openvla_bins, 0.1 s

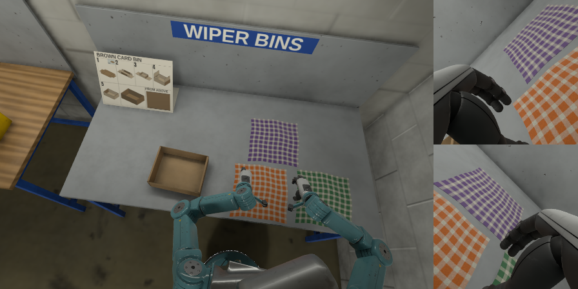R 361 211 1064, -4 37 93, 14 -92 37, 56, tips 15 12 125, 21 82 125, 4 82 125. L 124 177 1069, -4 37 93, -13 92 -37, 57, tips 15 -11 124, 21 -82 126, 4 -83 125. Base. Camera 1978, 5 -44 -90

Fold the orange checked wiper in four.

127 131 135 128 128 128 149 128 128 128 128 128 128 128 128 128 127 131 135 128 128 128 152 128 128 128 128 128 128 128 128 128 128 128 128
